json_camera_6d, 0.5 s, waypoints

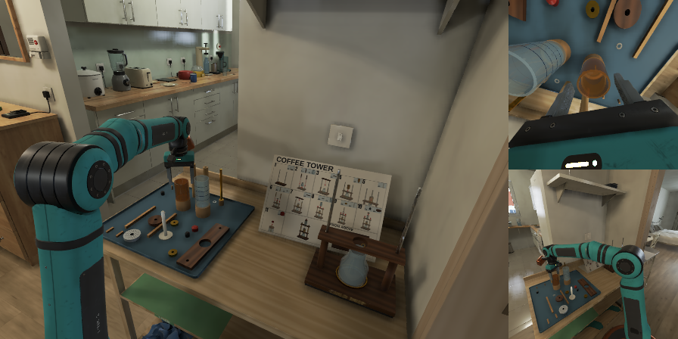R -296 45 1105, -4 90 44, -99 4 -17, 74. Base. Camera 676, 4 -90 -44
{"arm": {"position": [-0.296, 0.045, 1.105], "rotation": [0.164, 0.442, -0.882, -0.986, 0.035, -0.165], "gripper": 0.074}, "base": [0.000, 0.000, 0.000]}

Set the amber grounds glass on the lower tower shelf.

{"arm": {"position": [-0.297, 0.054, 1.109], "rotation": [0.164, 0.442, -0.882, -0.986, 0.036, -0.165], "gripper": 0.074}, "base": [0.000, 0.000, 0.000]}
